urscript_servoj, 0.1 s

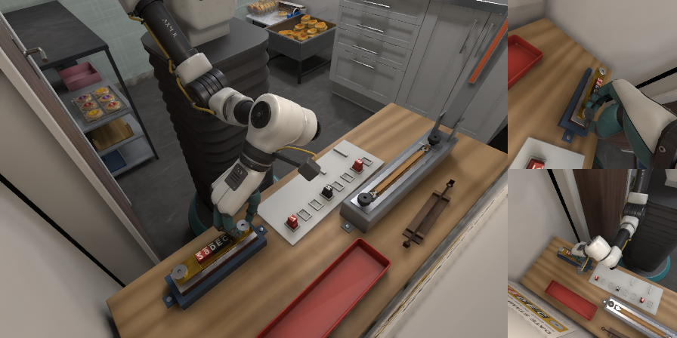R joints 33 -7 74 -45 -105 83, 519 -280 76, 0 0 -100, -3 -100 0, 19, tips 12 29 124, 25 63 125, 6 62 125, -10 42 56, -22 42 51. Torso joints 396. Base. Camera 786 -418 551, -57 38 -73, 62 78 -8
servoj([0.5809, -0.1288, 1.2866, -0.7893, -1.8352, 1.4529])
rq_move(205)
set_thumb([0.012, 0.029, 0.124])
set_index([0.025, 0.063, 0.125])
set_middle([0.006, 0.062, 0.125])
set_ring([-0.010, 0.042, 0.056])
set_little([-0.022, 0.042, 0.051])
set_torso([0.396])
set_base([0.000, 0.000, 0.0000])

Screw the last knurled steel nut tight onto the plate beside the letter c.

servoj([0.5972, -0.1250, 1.2651, -0.7822, -1.8572, 1.4785])
rq_move(244)
set_thumb([0.017, 0.042, 0.121])
set_index([0.022, 0.055, 0.124])
set_middle([0.006, 0.058, 0.123])
set_ring([-0.011, 0.042, 0.057])
set_little([-0.021, 0.041, 0.051])
